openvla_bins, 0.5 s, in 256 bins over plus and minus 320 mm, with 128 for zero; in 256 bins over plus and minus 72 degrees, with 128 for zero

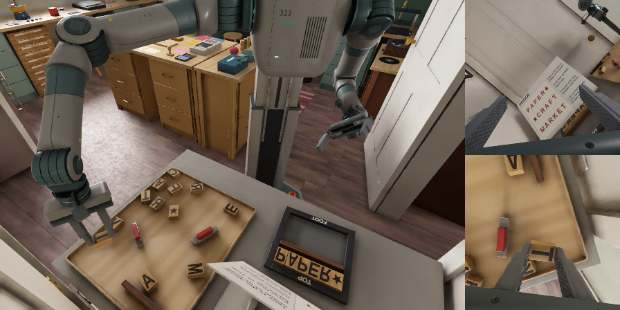R -361 220 666, -2 76 65, -87 31 -39, 44. L 341 -43 772, -54 43 -72, -68 28 68, 128. Base. Camera 1530, 2 -75 -66

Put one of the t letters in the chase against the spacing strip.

184 127 127 128 117 119 68 128 128 128 128 128 128 255 128 128 128
